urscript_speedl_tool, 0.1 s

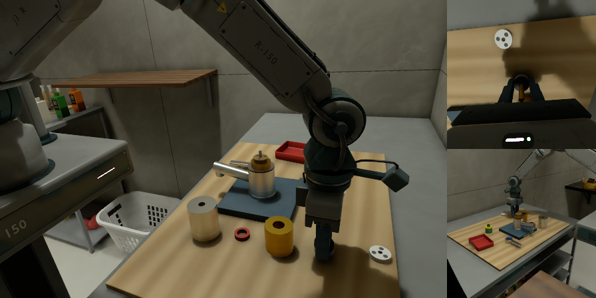R 135 355 376, 0 100 1, -42 1 -91, 31. Base. Camera 392, -4 40 91, 100 10 0

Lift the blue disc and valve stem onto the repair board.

speedl(in_tool([0.001, -0.001, 0.035, 0.00, 0.00, 0.00]), a=5)
rq_move(206)
set_base([0.000, 0.000, 0.00])
